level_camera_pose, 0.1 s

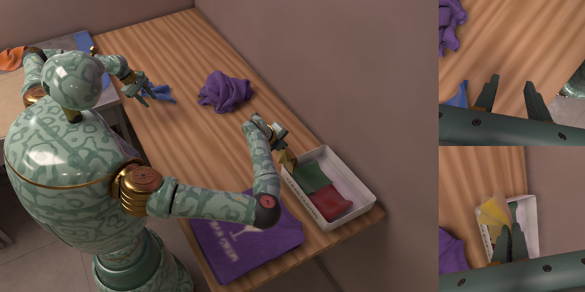R 197 971 815, 54 77 34, 65 -64 42, 4. L -335 1032 1134, 51 85 -11, -56 23 -79, 40. Base. Camera 1984, -3 77 64, 100 3 0
R549743454554577534565436542004 L416758534551585489444523421040 B500500500

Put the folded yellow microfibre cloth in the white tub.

R560743449552578534565438543000
